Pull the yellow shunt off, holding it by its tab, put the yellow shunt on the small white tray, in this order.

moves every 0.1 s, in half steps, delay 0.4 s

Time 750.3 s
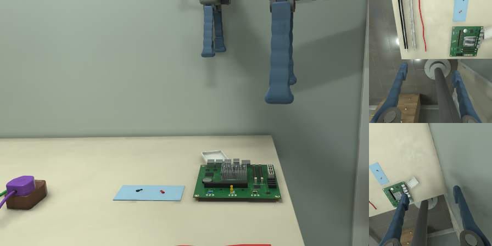C515 R521523502500600500531500595124e547483426 L535528380500600500531500595124e573470306

hold
Re499514504
Re497532511
Re497548518
Re496552520
Re498550521
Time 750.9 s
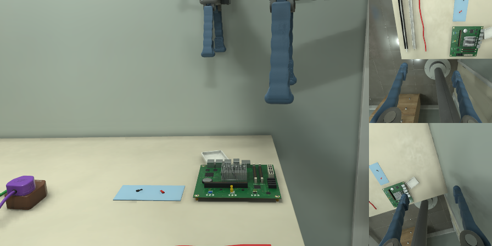C515 R521523502500600500531500595124e547483426 L535528380500600500531500595124e573470306

R492510496501498504460
R479526492501496510460
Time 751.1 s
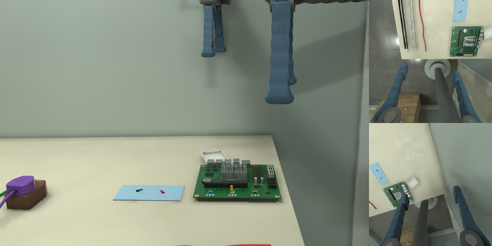C515 R521523502500600500531500595124e547485427 L535528380500600500531500595124e573470306

R460550481504494518460e514564485
R442574468506490525460e528594475
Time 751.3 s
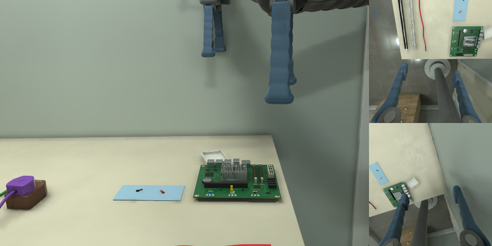C515 R521523502500600500531500595124e547489428 L535528380500600500531500595124e573470306

R431590453508488533460e546632473
R432596438510486537460
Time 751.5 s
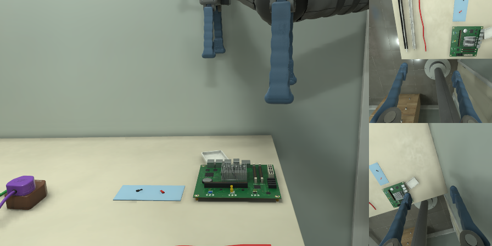C515 R520524501499600501531500595095e547493430 L535528380500600500531500595124e573470306

R444594421509486535500
R460588406508488531500
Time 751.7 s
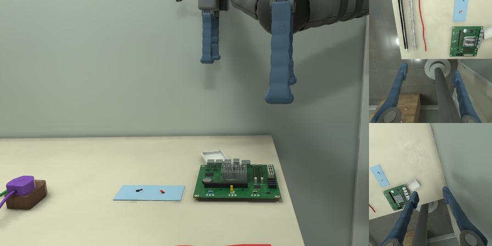C515 R517528500494600502529500596061e548498429 L535528380500600500531500595124e573470306

R477578388507488527500
R495568378505490522500e616630476
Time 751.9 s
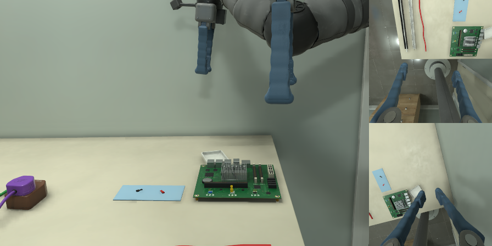C515 R513534497487599503527500596028e551507427 L535528380500600500531500595124e573470306

R510558371503492516500e616614489
R519552368502494512500e612606517
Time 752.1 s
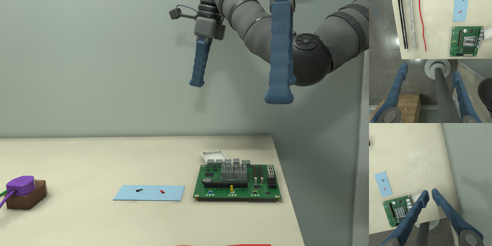C515 R507543490475597507522499597009e557522425 L535528380500600500531500595124e573470306

R526548370500494508500e606600542
R532546368e596582545
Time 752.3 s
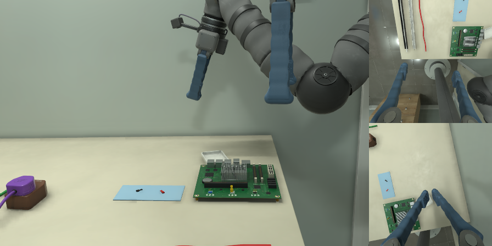C515 R505550481468594508520498598009e566536425 L535528380500600500531500595124e573470306

R536546367496496501500e582564541
R536544367e572550534
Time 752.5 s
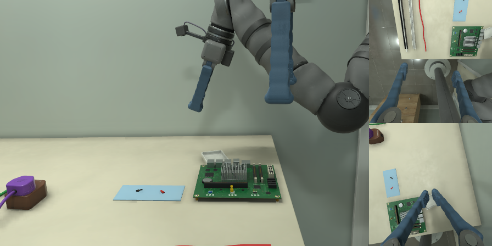C515 R505553473465593509518498598009e575545423 L535528380500600500531500595124e573470306

R536546369496498499500e561540533
R537546371496498499500e552532526
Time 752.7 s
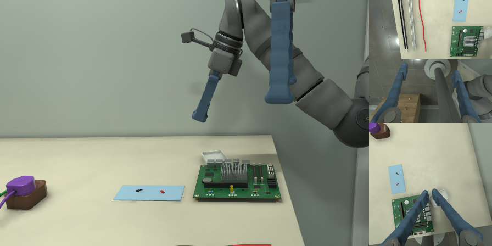C515 R508558460462592510517497599009e585554426 L535528380500600500531500595124e573470306

R535544378e541524525
R530538394496498499500e531516513
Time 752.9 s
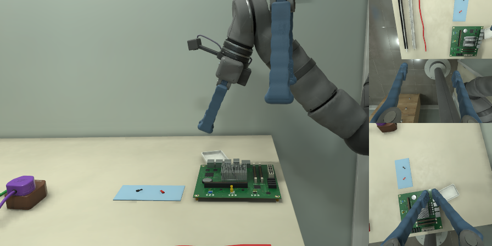C515 R511562449461592509516497599009e592560429 L535528380500600500531500595124e573470306

R524530417e523510507
R515522443e513506508
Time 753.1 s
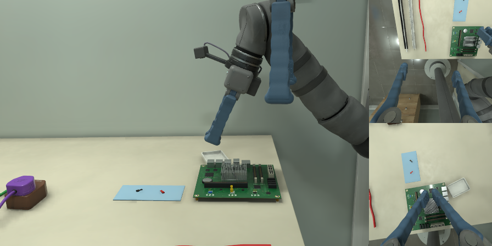C515 R514565438461592508515498599009e597564432 L535528380500600500531500595124e573470306

R509514463e504504511
R504508480
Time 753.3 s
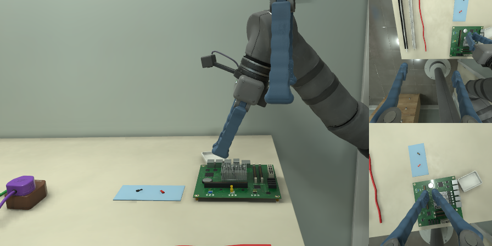C515 R517569428461592508515498599009e601566434 L535528380500600500531500595124e573470306

hold
hold
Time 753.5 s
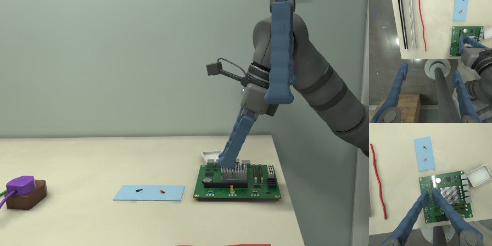C515 R518571423461592507515499599009e603567435 L535528380500600500531500595124e573470306

hold
hold
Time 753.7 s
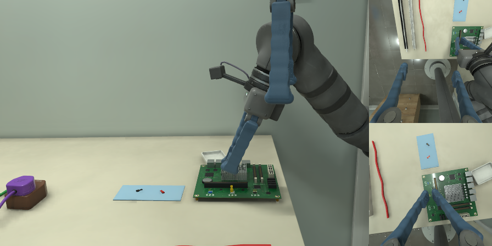C515 R519572419461592506515499599009e604567435 L535528380500600500531500595124e573470306

hold
hold
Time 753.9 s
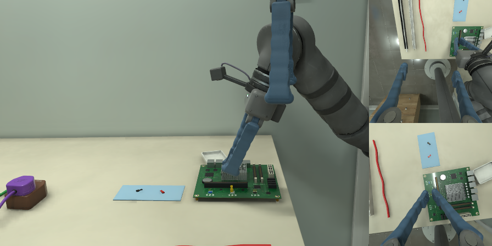C515 R519573418461592506515500599009e604567436 L535528380500600500531500595124e573470306

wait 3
R500510500499500496500
R500522500497500490500
R499534498498500486500
R501540497497500484500
R501538497497500484500
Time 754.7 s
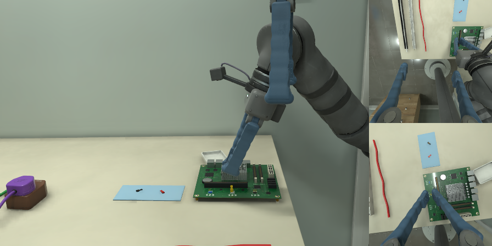C515 R519573418461592506514500599009e604567436 L535528380500600500531500595124e573470306

R502534499498500486500e491498505
R501524502497500490500
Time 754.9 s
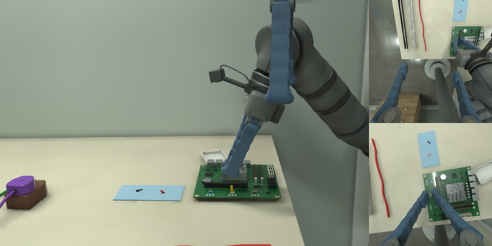C515 R519574418463593505514500599009e604567436 L535528380500600500531500595124e573470306

R501518502498498492500
R502510499
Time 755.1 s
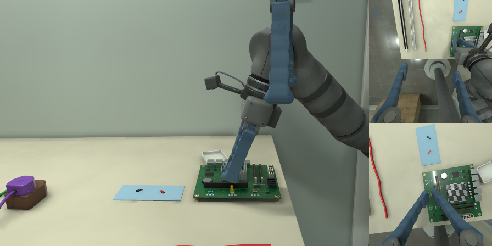C515 R519577418467594505514500599009e603567436 L535528380500600500531500595124e573470306

R500506500499500498500
hold
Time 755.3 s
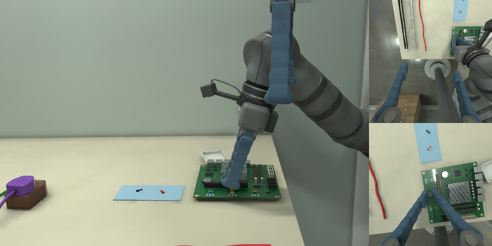C515 R520580418471596504514500599009e603567435 L535528380500600500531500595124e573470306

R500502500
hold
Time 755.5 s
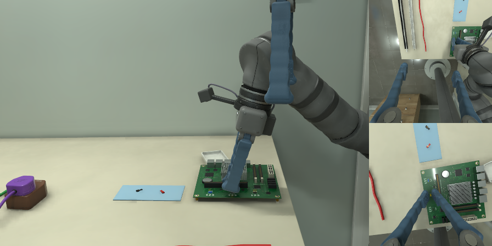C515 R520582418473596504514500599009e602567436 L535528380500600500531500595124e573470306

R502500499500500500491
hold
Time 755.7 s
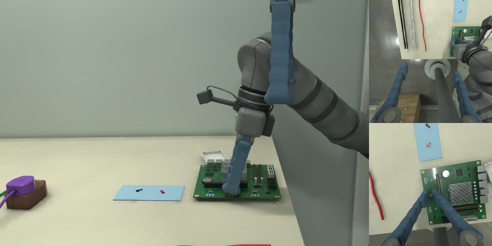C515 R520583418475597503514501599009e602567436 L535528380500600500531500595124e573470306

R500500500
hold
hold
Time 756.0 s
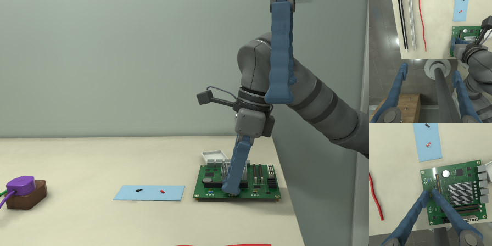C515 R520583418475597503514501599009e602567436 L535528380500600500531500595124e573470306

hold
hold
hold
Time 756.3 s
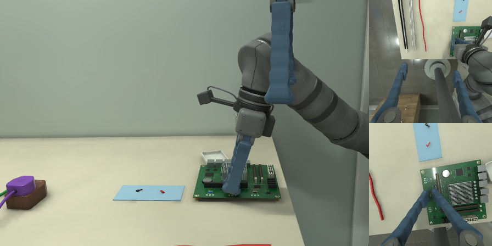C515 R520583418474597503514501599008e602567436 L535528380500600500531500595124e573470306

R500498500
R500496500
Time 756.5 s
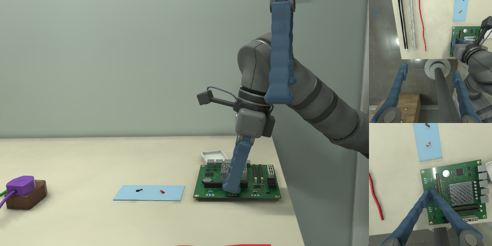C515 R520583418475597503514501599000e602567436 L535528380500600500531500595124e573470306

R500492500e500498492
R500490500e501496483
R500488500
R500486500
R498484501501500504500e495498504
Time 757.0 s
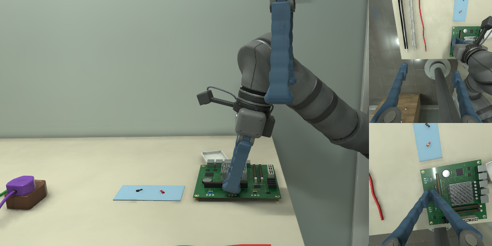C515 R520583418475597503514501599000e602567436 L535528380500600500531500595124e573470306

R498478501502500508500e495502512
R498472501505500515500e509504508
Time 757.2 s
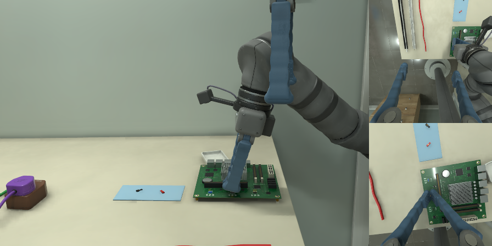C515 R520582418475597503514501599000e602567435 L535528380500600500531500595124e573470306

R498470501504500520500e518508505
R498476501503500516500
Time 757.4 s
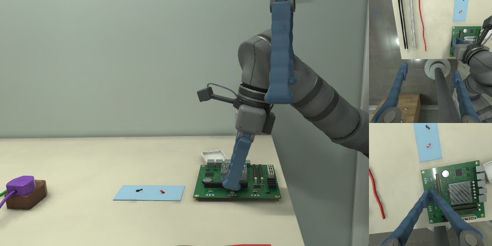C515 R520581418474597503514501599000e602566434 L535528380500600500531500595124e573470306

R498486501501500510500
hold
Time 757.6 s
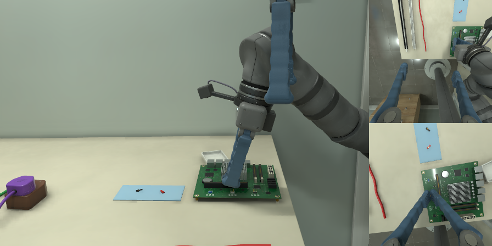C515 R520579418473596504514500599000e602566435 L535528380500600500531500595124e573470306

hold
hold
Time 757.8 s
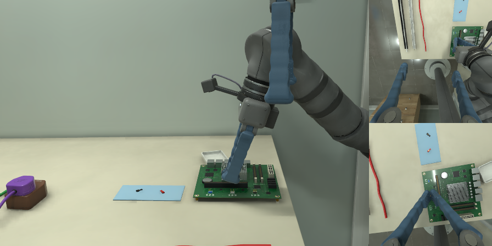C515 R519577418469595505514500599000e603567435 L535528380500600500531500595124e573470306

hold
R500494519
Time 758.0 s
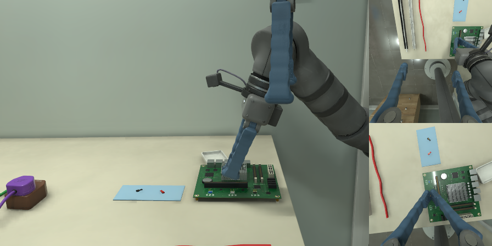C515 R519575418464593505514500599000e604567435 L535528380500600500531500595124e573470306

R498488540e499500498
R496482573e498500501
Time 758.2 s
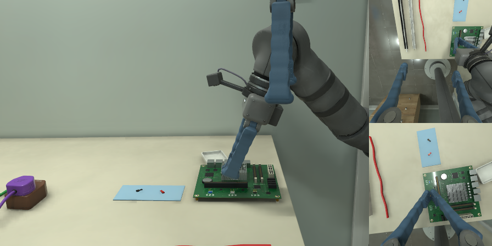C515 R519575418464593505514500599000e604567435 L535528380500600500531500595124e573470306

R495484596e499500503
R492488616e495500506
R492492622e494498502
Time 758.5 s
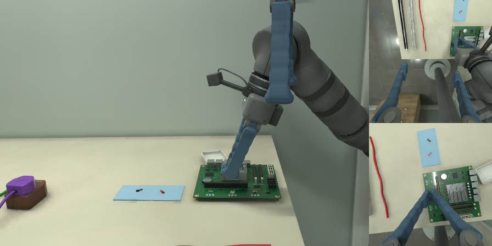C515 R519575418464593505514500599000e604567435 L535528380500600500531500595124e573470306

R493498624501500497500e487496504
R493504624502500493500e477490493
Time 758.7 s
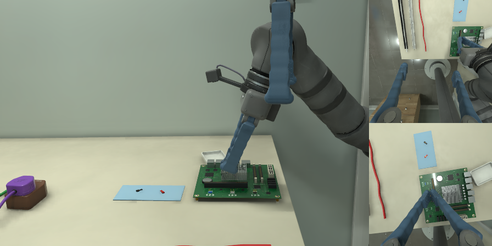C515 R519574422464593505514500599000e604567435 L535528380500600500531500595124e573470306

R495516623501502489500e468486498
R495526617500502487500e461480489
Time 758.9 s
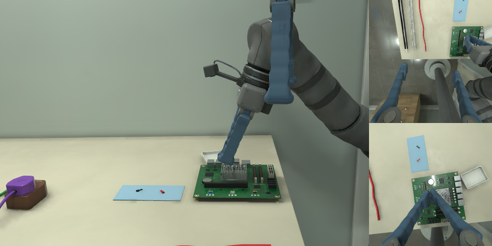C515 R518572430464593504514501599000e604567436 L535528380500600500531500595124e573470306

R498534599500502485500e466486500
R499540578500500487500e477494514
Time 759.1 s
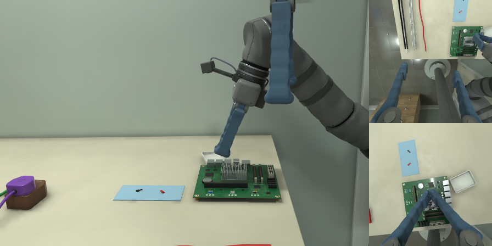C515 R517572442464593504514501599000e603567436 L535528380500600500531500595124e573470306

R500538552501500491500e493502523
R499530530e502506520
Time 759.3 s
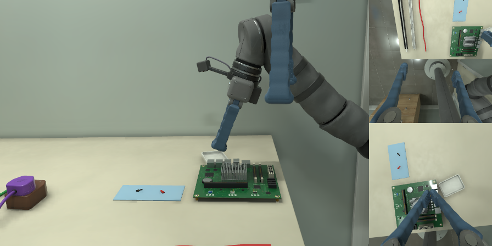C515 R517572450465594504514501599000e600566436 L535528380500600500531500595124e573470306

R500520513
hold
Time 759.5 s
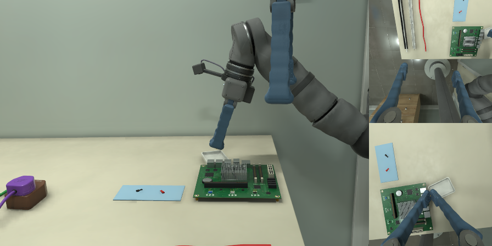C515 R516575462470595503514501599000e597564435 L535528380500600500531500595124e573470306

hold
hold
